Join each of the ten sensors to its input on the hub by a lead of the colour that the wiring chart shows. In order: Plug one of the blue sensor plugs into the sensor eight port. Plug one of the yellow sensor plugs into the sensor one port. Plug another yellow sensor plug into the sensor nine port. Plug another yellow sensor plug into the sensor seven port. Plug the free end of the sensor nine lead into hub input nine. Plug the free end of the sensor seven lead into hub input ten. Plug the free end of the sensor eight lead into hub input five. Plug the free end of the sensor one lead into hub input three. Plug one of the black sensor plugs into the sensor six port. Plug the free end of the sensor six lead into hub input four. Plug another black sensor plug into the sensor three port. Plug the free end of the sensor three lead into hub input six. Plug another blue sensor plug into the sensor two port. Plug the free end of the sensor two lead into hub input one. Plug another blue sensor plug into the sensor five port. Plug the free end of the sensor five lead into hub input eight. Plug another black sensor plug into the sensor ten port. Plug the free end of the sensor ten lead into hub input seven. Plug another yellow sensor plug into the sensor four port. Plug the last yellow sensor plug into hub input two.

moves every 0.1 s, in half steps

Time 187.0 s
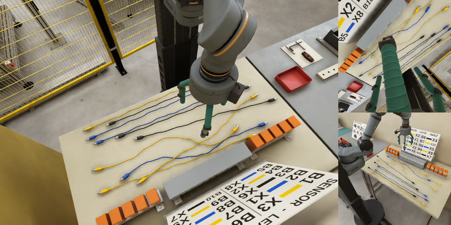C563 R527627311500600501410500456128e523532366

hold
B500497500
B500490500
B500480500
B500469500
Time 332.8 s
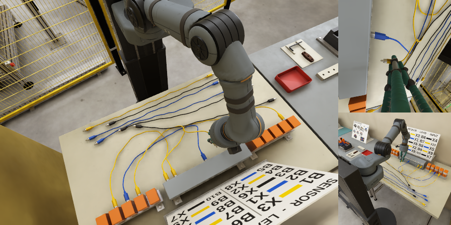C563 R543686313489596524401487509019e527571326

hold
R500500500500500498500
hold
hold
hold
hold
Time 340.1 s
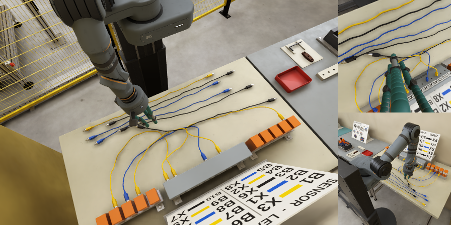C563 R478686332525597495566487574030e458556340

R485514499
R469528497500498500500
R458538497
R460542497
R473540498
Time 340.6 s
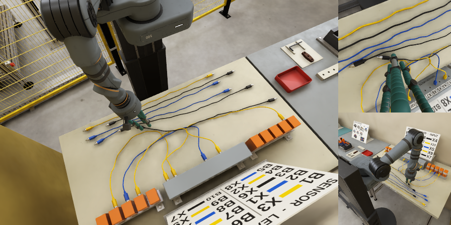C563 R470695332526597495565486575030e451564338

R485536499
R494526499
R496514501
R498506500
hold
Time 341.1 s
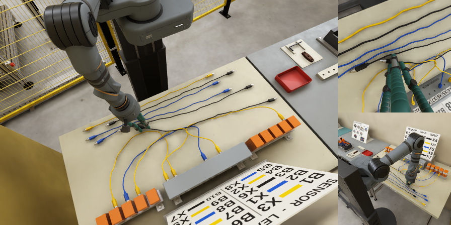C563 R468700332526596495565487575030e449569337

hold
R500504498500498500480
hold
hold
R500502498498500500500
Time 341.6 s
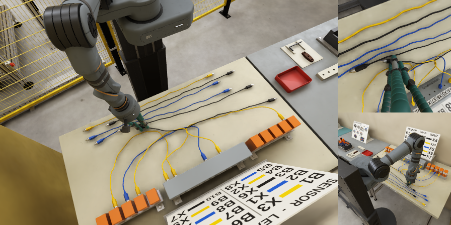C563 R468700332526597495565486575020e449570337

hold
hold
hold
hold
hold
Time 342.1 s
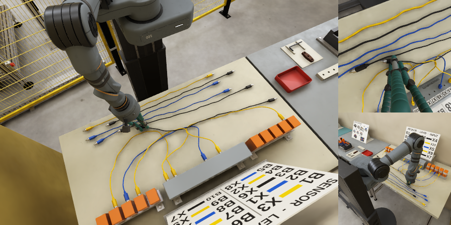C563 R468700332526597495565487575019e449570337

hold
R500492498
R500482500
R500472500500490502500
R500464500503478503500
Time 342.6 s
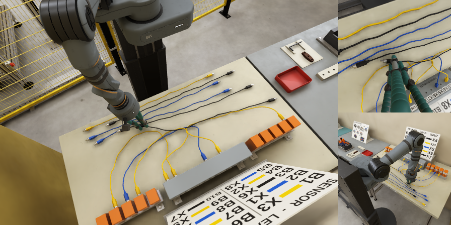C563 R468695332525597496561488579019e449566338

R502460498505470505500
R503460493505466505500
R503460487505464505500
R503460485505464505500
R504466483504466507500
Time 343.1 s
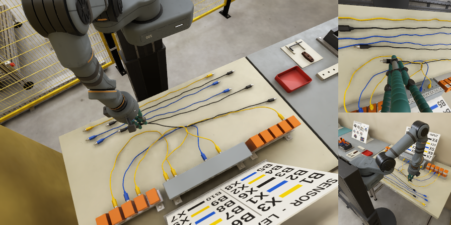C563 R469684329521598507533486593019e452554329

R504472483504470507500
R504476483503474505500
R504480481503476503500
R501484479503476505500
R501486475503474505500
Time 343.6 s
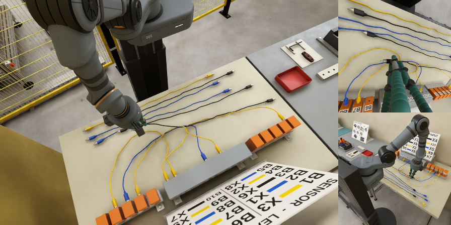C563 R470678323514598514510485598019e459548325

R503486469503468505500
R504486462503464505500
R503490458504464507500
R503492458504464507500
R503494458503464505500
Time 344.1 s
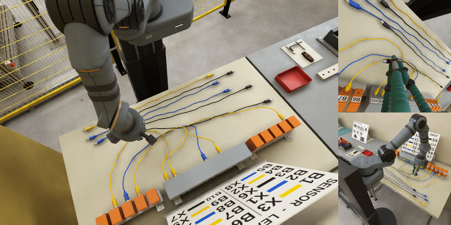C563 R471675313503598520479481596019e467549323

R504496456503462505500
R504500456503462505500
R504500456503464505500
R505502458503464505500
R504502456503464505500
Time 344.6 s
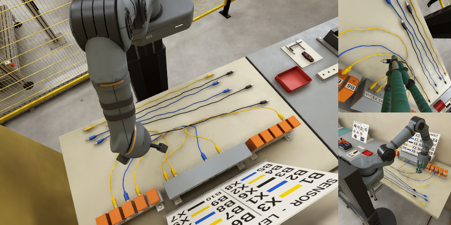C563 R472675301491597523448475582019e474555319

R504502456503464505500
R504504456501464506500
R504508456501462506500
R505510458503462505500
R505514458504464507500
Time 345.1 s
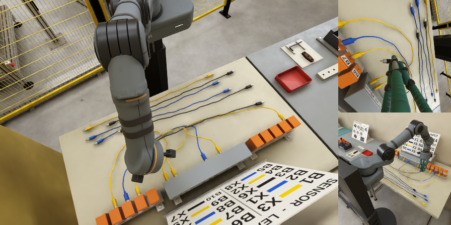C563 R473677289478595522425470558019e481563315

R505520460501464506500
R507526466501464506500
R506530472503464505500
R507532476503464505500
R505528478501464506500
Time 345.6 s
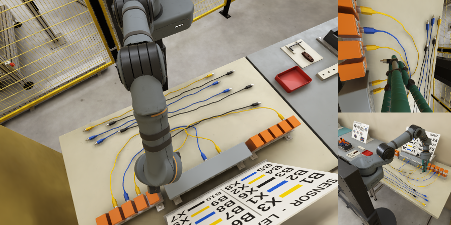C563 R474684281467593516411464529019e489575312

R504522483501470504500
R504514491500478502500
R501506496
hold
R498500500500500500500
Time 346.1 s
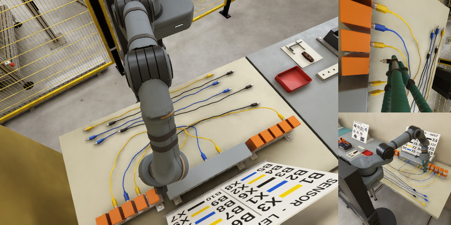C563 R475687279464593511409462517019e492577311

hold
R503500495
R510500479
R513502468502498502500
R512502471
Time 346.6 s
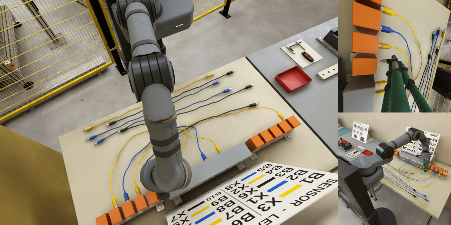C563 R477687274463592512409462515019e493582311

R511500477
R510500481
R510500481
R514500479
R515500476496498499500
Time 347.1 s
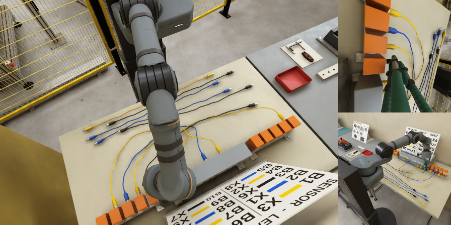C563 R479687271463592514409461516019e495589310

hold
R508498482
R502498489
R497498497
R498498498
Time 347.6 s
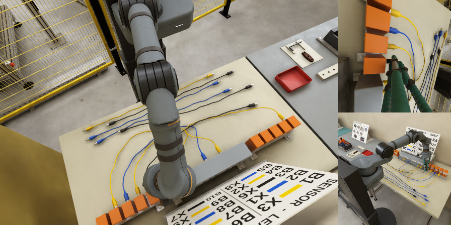C563 R479687271463592511409462515019e494587310

hold
hold
R502496489505498503500
R505494487509496504500
R508498482
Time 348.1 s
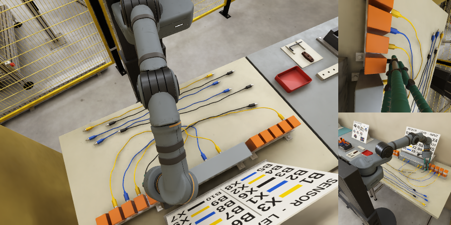C563 R479686271462591517409459512019e495593310

R510500479
R512500479496496501500
hold
R511498483
R507498486
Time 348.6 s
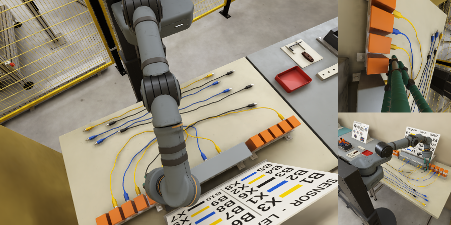C563 R479687270461590517410458512019e496598310

hold
R505498485
R507500486
hold
R501500494
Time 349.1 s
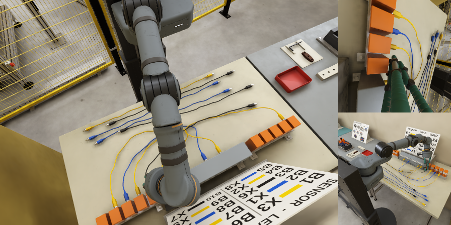C563 R479687270461591516410459512019e496598310

R497498503
R495498505
hold
hold
hold
hold
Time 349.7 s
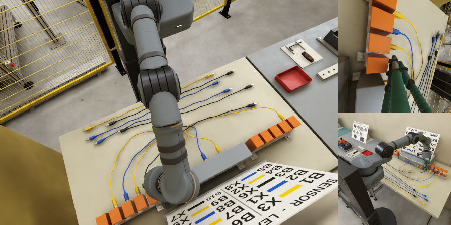C563 R479686270461591514409459511019e496591310

hold
R495500505500502500510
R495500505500502500506
hold
hold
hold
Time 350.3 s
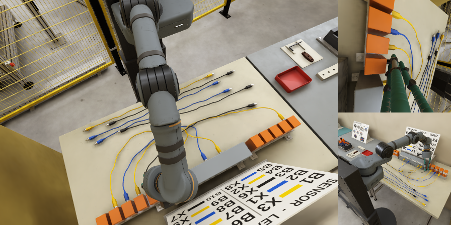C563 R479686270461591514409460512025e495591310

R500486502
R497464507
R497448525502494500500e490426508
R502446553504486499505
R524458570505478497500
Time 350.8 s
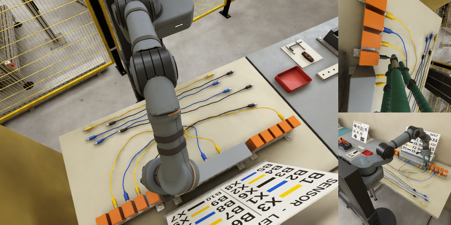C563 R478677276461591513409460507027e494575312

R558478575507474496500
R581492570508472498500
R591498566507472496500
R588498564509472496500
R586498565509472496500
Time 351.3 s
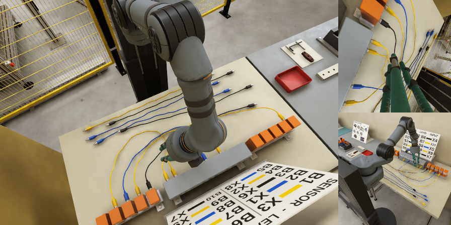C563 R498674295461592508409463480030e507561323

R588500562507470496500
R589502560507470496500
R589500560507472496500
R589500560507472496500
R589502558507470494500
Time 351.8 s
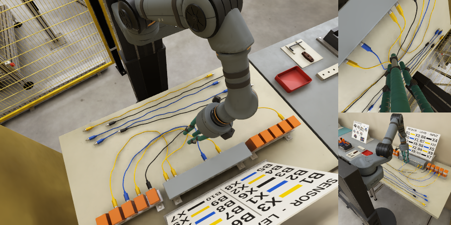C563 R522674312462593502418468453030e525558335

R589502558509470494500
R589502558509472496500
R591502558507472496500e552506548
R591504558505470497500e550512550
R589504558507470494500
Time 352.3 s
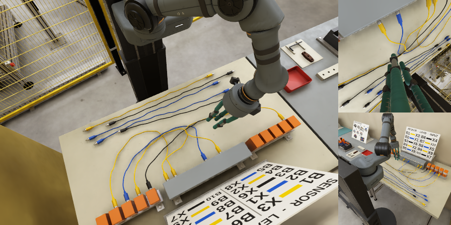C563 R547674327466594498433474430030e540559348

R589506560507472494500
R591508558507470496500
R591512558507470496500
R588516556507472494500
R582522553507472494500
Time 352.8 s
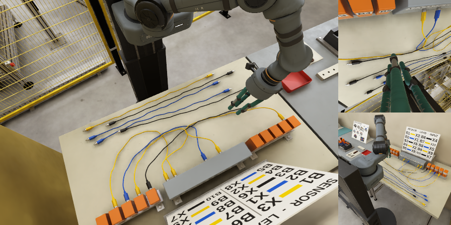C563 R571677344470595495455481413030e555564361

R574532547505470495500
R559540536505472495500
R543540525505478495500
R525528513503488495500
R509512504502496498500
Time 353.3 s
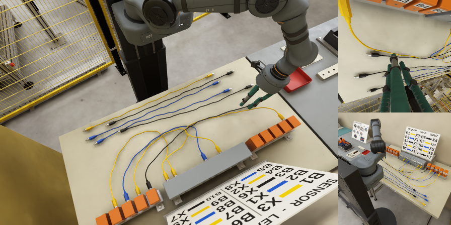C563 R586686353474596494474487404030e564573368

hold
hold
R502502502
R512514510500498500500
R524528517
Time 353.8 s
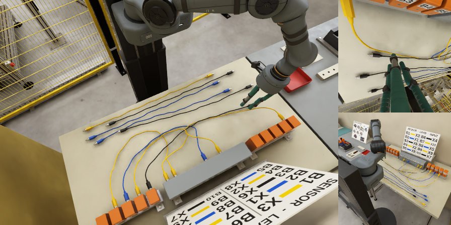C563 R587688353474596494475487404030e565575368

R532540524
R531544522500498498500
R524542515
R513536505
R507526503
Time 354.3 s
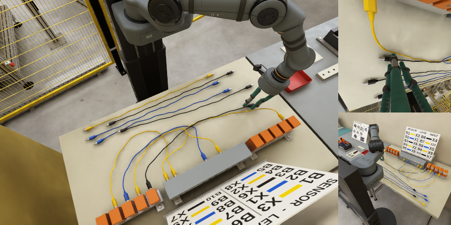C563 R594699358475596493476487404030e571586372

R504516501
hold
hold
R500500500500500500480
hold
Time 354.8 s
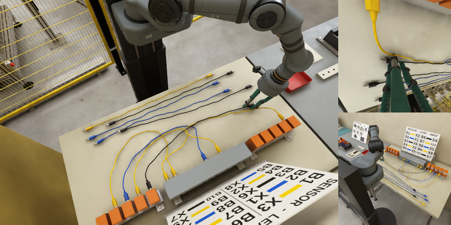C563 R594701358475597493476487404029e571588373

hold
hold
hold
hold
hold
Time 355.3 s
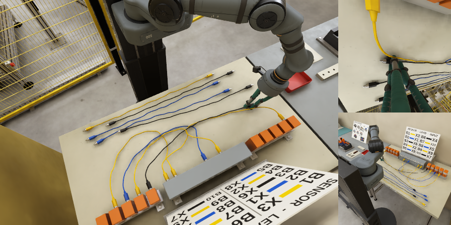C563 R594701358475597493476487404019e571588373

hold
R500480500
R498460498
R493440495500510500500
R483428489500524500500
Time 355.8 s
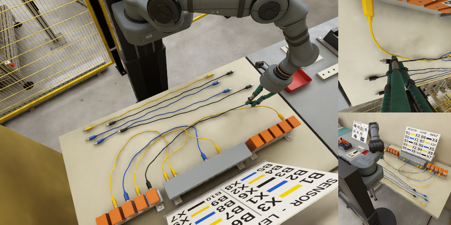C563 R593691358476597494471487405019e570581372

R469422480500532502500
R454428469500536502500
R439446456502538502500
R427466449502540502500
R422480444500540502500
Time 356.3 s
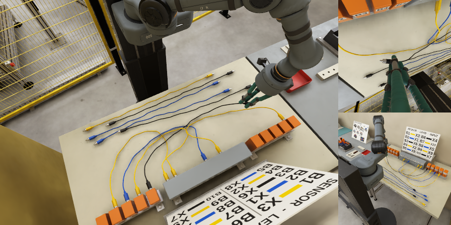C563 R578676347475597503440487421019e558565361

R422488444500538502500
R422492446500538502500
R422496444500538500500
R419500442500538500500
R419502442500538500500
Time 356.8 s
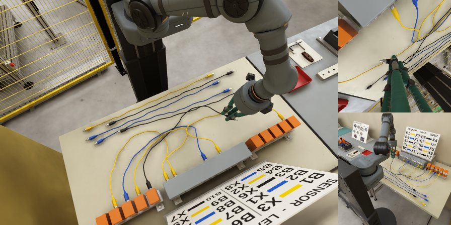C563 R557675332478597512416487448019e542559346

R424502443500538500500
R426506443500538500500
R425512441500538500500e433512447
R429518440500536500500
R449534448500538500500
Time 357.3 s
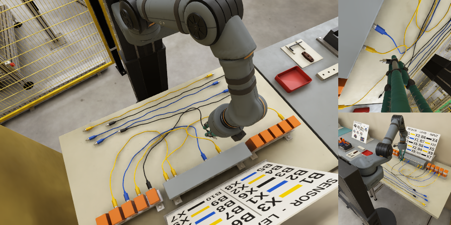C563 R537678316484597520403488481019e524561332

R474550457498538500500
R495548466498530500500
R503536479498522500500
R504518489498514498500
hold
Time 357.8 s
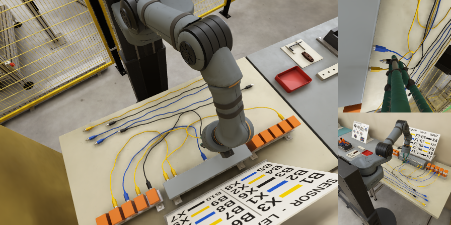C563 R536687309489597523401488503019e521571324

hold
hold
R509500484500504502500
R515500468502508502500
R514500470502506502500
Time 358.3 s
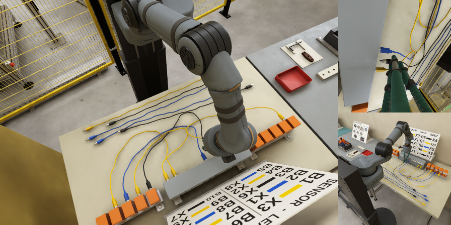C563 R537687305489596524401487507019e521574323

R511500477
R510500481
R510500481
R509500477
R511500475
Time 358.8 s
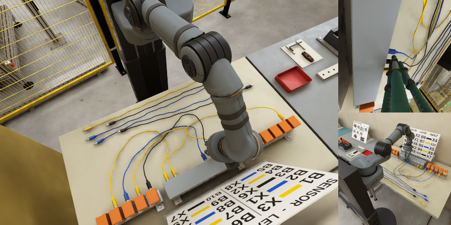C563 R539687302488596526401486507019e523580321

R511500475
R510500479
R503500493
R498500502
R497500505
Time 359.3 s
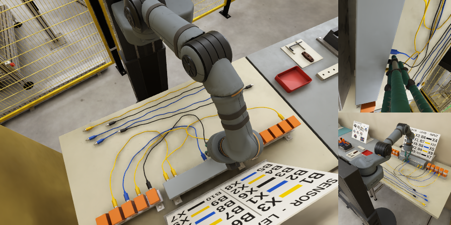C563 R540687301489597523401487507019e522579321

hold
hold
R497500505500500500510
R497500505500500500506
hold
hold
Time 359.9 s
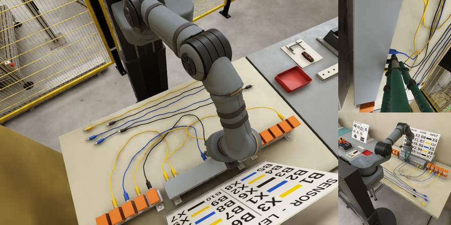C563 R539687301489597523401487507025e522578322

R500498500
R500486502
R497470505500498500500
R491454516500488502500
R488448527500478502505
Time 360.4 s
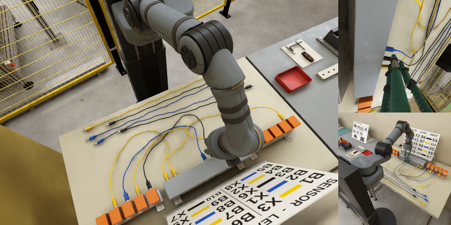C563 R538681303488597523401487503025e522572323

R489458543502470500500
R494472557502464500500
R506484562500462502500
R516492564500462502500
R523496565502462502500
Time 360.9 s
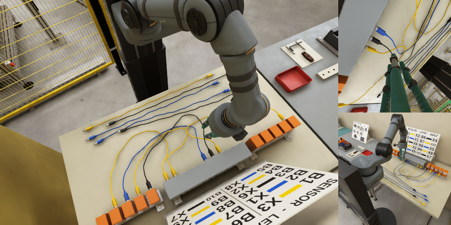C563 R539674317481597517405487471030e525558333

R522498563502462502500
R524500562500462500500
R526500562500462500500
R526500562500462500500
R526502562502462502500
